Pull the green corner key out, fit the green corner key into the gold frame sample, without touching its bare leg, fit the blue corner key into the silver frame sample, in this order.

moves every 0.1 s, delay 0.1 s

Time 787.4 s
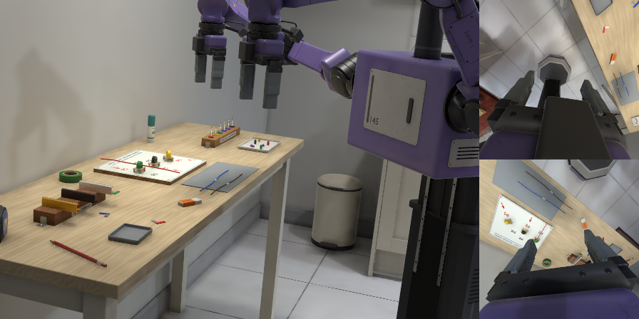C514 R484569711500600500545500411094e537544768 L514561607500600500455500589094e596493595

hold
R500502500 L500502500
R500507500e500508500 L500507500e500508500
R500516500e500516500 L500516500e500516500
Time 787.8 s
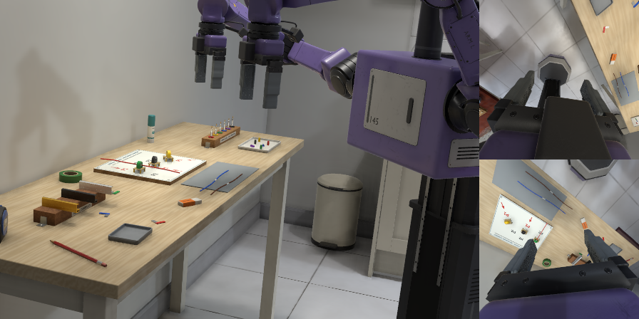C514 R484569711500600500545500411094e537544768 L514561607500600500455500589094e596493595

R500525500e500525500 L500525500e500524500
R500533500e501530501 L500533500e499528500
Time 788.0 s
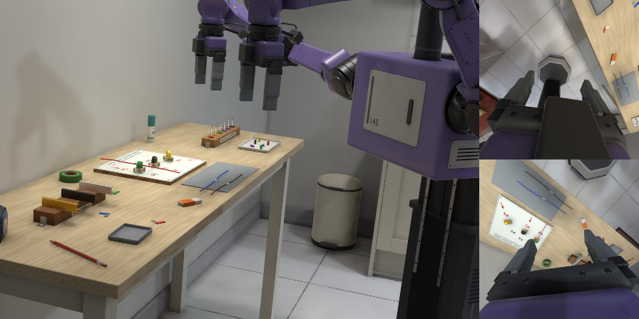C514 R484571711500600500545500411094e537545768 L514563607500600500455500589094e596494595

R500533500e501531501 L500534500e499529500
R500532500e500530501 L500532500e500529500
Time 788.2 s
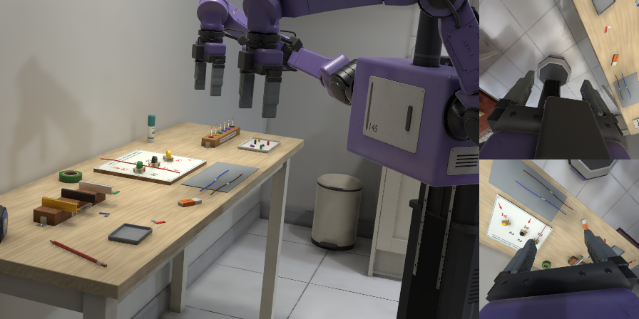C514 R484575711500600500545500411094e537550768 L514567607500600500455500589094e596499595

R500529500e500529500 L501530499e500529500
R501530499e500530500 L501530499e500529500
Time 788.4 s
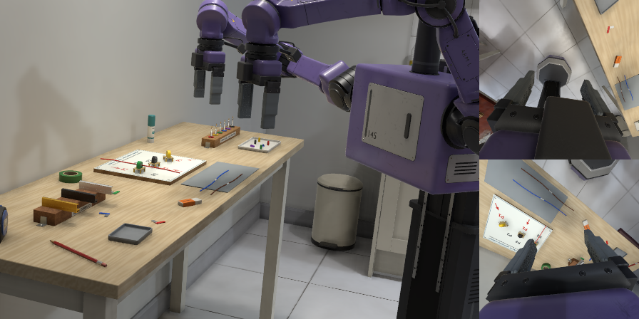C514 R484580711500600500545500411094e537554769 L514573607500600500455500589094e596503595

R501529499e500529500 L501529499e500529500
R500529500e500529500 L500529500e500529500
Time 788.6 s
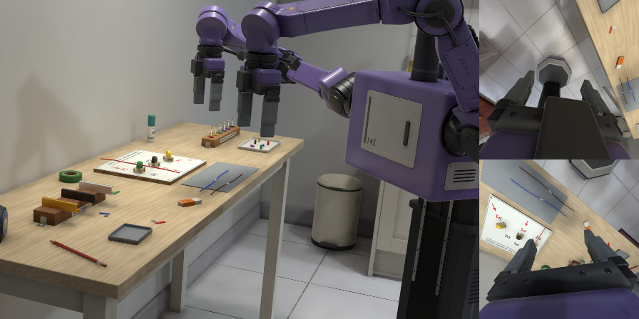C514 R484585711500600500545500411094e537559769 L514577607500600500455500589094e596507595

R500528500e500529500 L500528500e500529500
R500528500e500529500 L500528500e500529500
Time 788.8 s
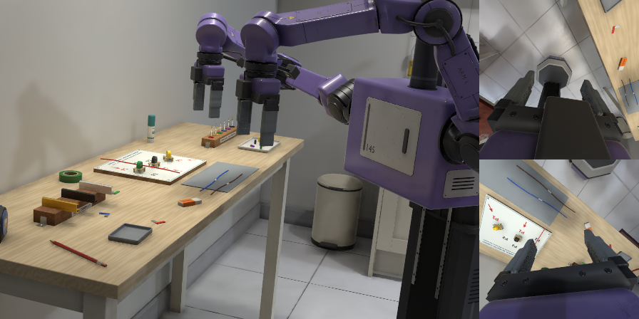C514 R484589711500600500545500411094e537563769 L514582607500600500455500589094e596512595

R500526500e500528499 L500526500e500529500
R500521500e499525499 L500521500e501527500
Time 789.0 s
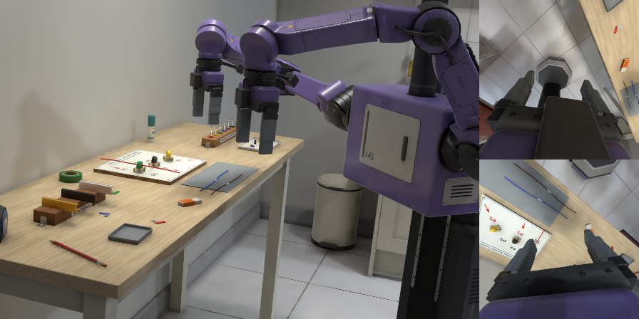C514 R484594711500600500545500411094e537567769 L514586607500600500455500589094e596516595

R500513500 Le501519500
hold
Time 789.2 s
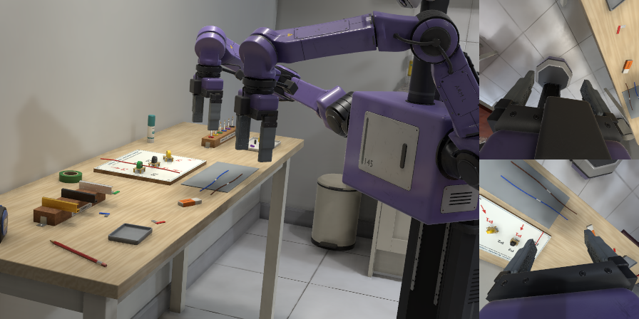C514 R484597711500600500545500411094e537572769 L514590607500600500455500589094e596520595

hold
hold
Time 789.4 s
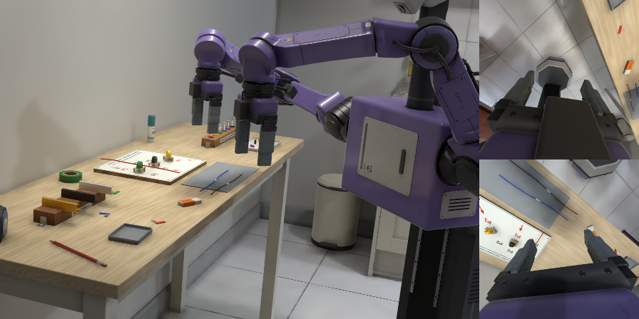C514 R484599711500600500545500411094e537574768 L514591607500600500455500589094e596523595

hold
hold
R498501498499496500460
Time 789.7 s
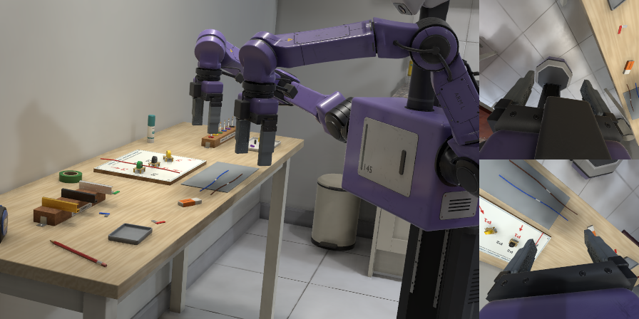C514 R484599711500600500545500411094e537574768 L514591607500600500455500589094e596523595

R496502495498490501460
R491504491497479502460
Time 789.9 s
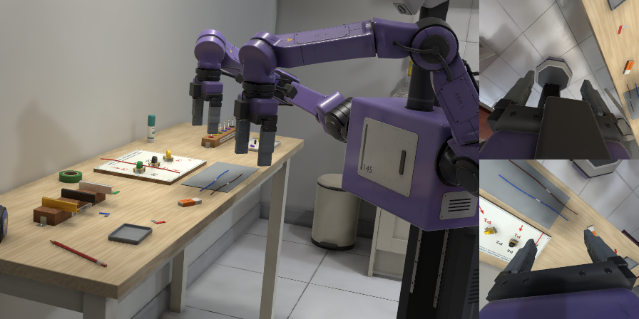C514 R484599711500600500545500411079e537574768 L514591607500600500455500589094e596523595

R486506486495469503470
R481508481493458504500
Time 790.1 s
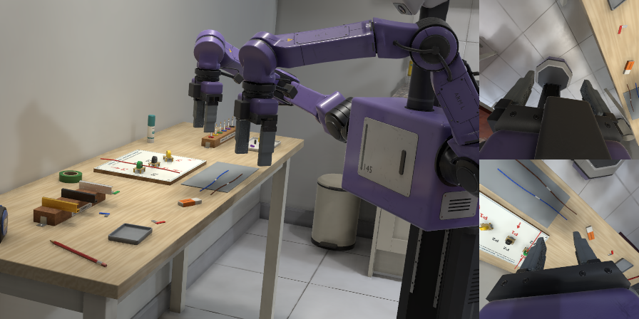C514 R483599710499600498552499415042e537574768 L514591607500600500455500589094e596523595

R477509478492451506500
R475510476492446508500
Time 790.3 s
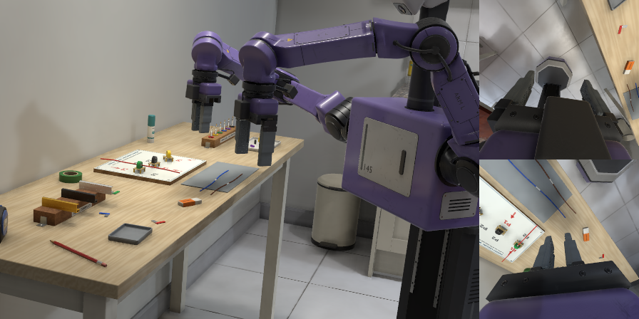C514 R480600707499600495567498426024e536573767 L514591607500600500455500589094e596523595

R474511475492444510500
R474511475492443512500
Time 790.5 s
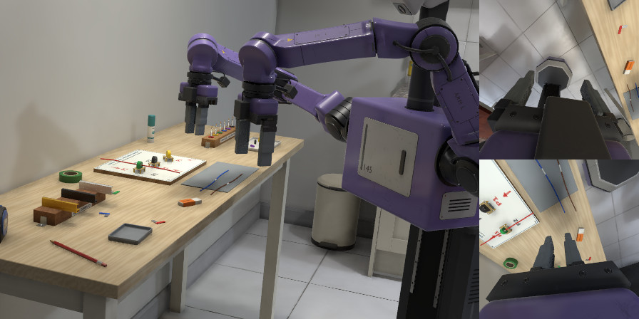C514 R476602704497600491585497447024e535572766 L514591607500600500455500589094e596523595

R473512475492443513500
R473512476492443515500
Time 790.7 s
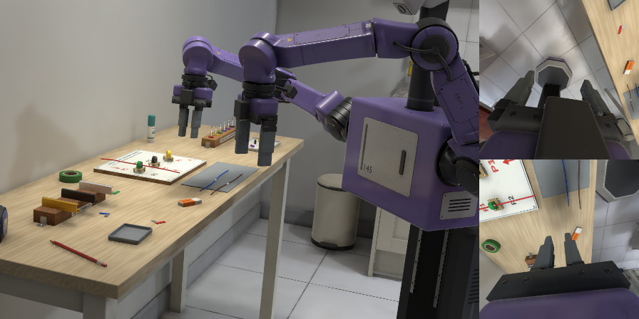C514 R472604700496599486597501474024e533571765 L514591607500600500455500589094e596523595

R473512476493443516500
R474513476494444518500
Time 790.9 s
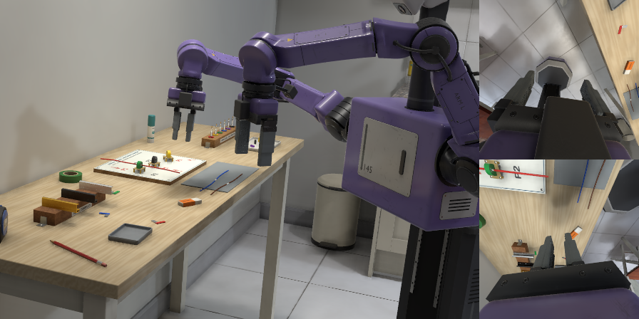C514 R468605697494598480600507503024e532570763 L514591607500600500455500589094e596523595

R474512476494444520500
R474513476494445521500
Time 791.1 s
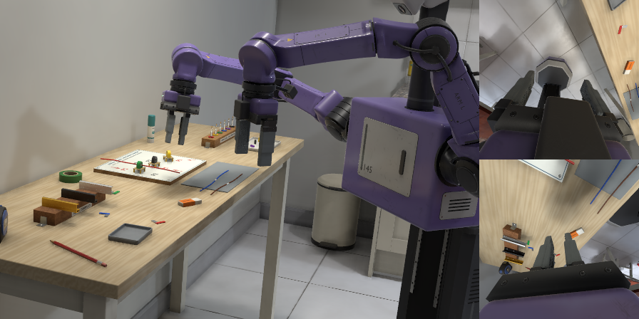C514 R464607693492597475594516532024e530569762 L514591607500600500455500589094e596523595

R474513476495445522500
R474514476495446524500
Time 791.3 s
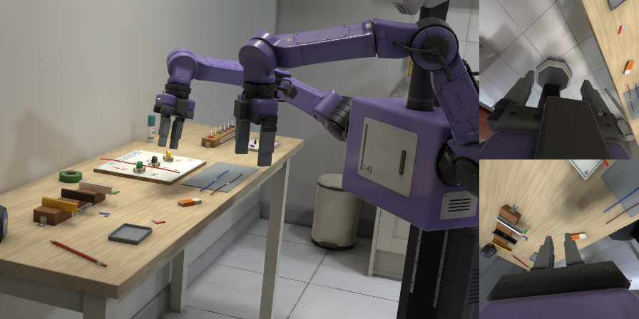C514 R460609690490595470579526556024e529569760 L514591607500600500455500589094e596523595

R474514476496447526500
R475515477496448527500
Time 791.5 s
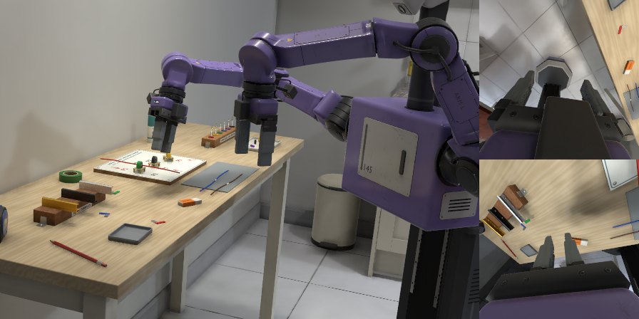C514 R456611686489593465556535575024e527569758 L514591607500600500455500589094e596523595

R475515477497448528500
R475516477497449530500
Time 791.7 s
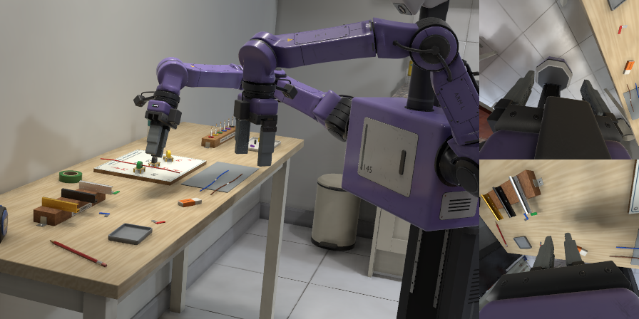C514 R452614683487591460529542586024e525569757 L514591607500600500455500589094e596523595

R476516477497449531500
R476517477498450532500
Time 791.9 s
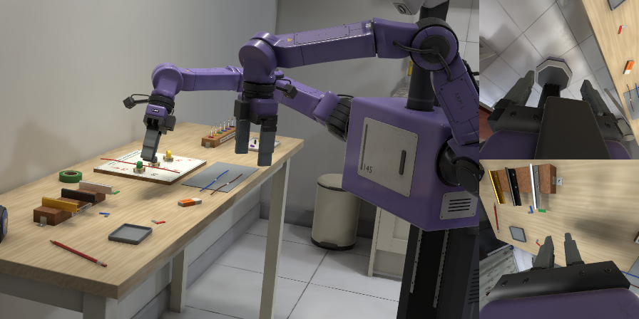C514 R449616680486588455499545589024e524570754 L514591607500600500455500589094e596523595

R477518478498451534500
R478519478499452535500
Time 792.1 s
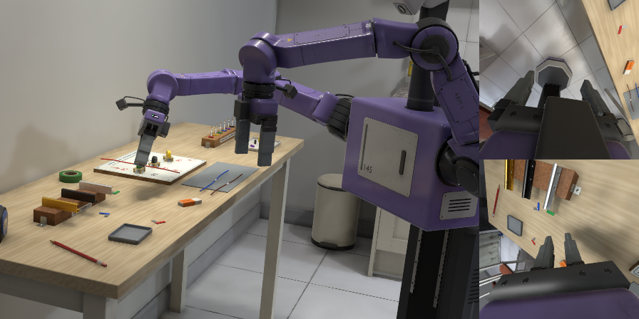C514 R445619676484585451469543585024e522571753 L514591607500600500455500589094e596523595

R480521479499454536500
R483520480499457535500
